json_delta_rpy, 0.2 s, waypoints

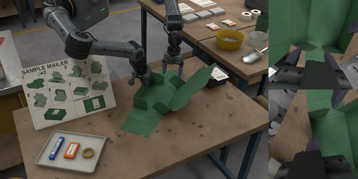R 438 -58 69, -5 42 -91, 99 11 0, 3. L 546 53 101, 2 -7 -100, -100 -10 -1, 81. Base. Camera 1081 -1152 1002, -43 66 -61, 85 53 -2

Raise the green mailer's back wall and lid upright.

{"right": {"position": {"x": 0.9, "y": 0.3, "z": -3.0}, "rotation": {"roll": 0.0, "pitch": -0.5, "yaw": -1.1}, "grip": 0.00}, "left": {"position": {"x": -26.5, "y": -0.4, "z": -13.0}, "rotation": {"roll": 0.0, "pitch": 2.3, "yaw": 0.0}, "grip": 0.85}, "base": {"forward": 0.0, "left": -0.1, "turn_left": 0.0}}
